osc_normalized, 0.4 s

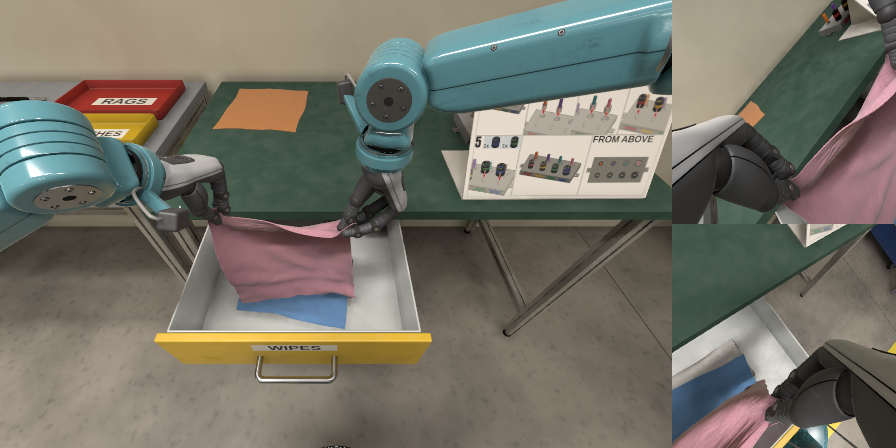R 460 -19 972, -10 60 -80, 13 -79 -60, 0, tips 16 42 126, 22 52 126, 5 46 125. L 469 180 986, 8 -2 -100, -96 26 -8, 0, tips 13 -42 124, 22 -49 125, 6 -51 125. Base. Head 0 49. Camera 166 0 1311, 66 0 -75, 0 -100 0

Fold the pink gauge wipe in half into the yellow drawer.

[-0.061, 0.002, -0.195, 0.000, 0.000, 0.000, 1.00, 0.000, 0.000, 0.000, 0.000, 0.000, 0.000, 0.000, 0.000, 0.000, -0.041, 0.005, -0.156, 0.011, 0.045, 0.000, 1.00, 0.000, 0.000, 0.000, 0.000, 0.000, 0.000, 0.000, 0.000, 0.000, 0.000, 0.000, 0.000, 0.000, 0.000]
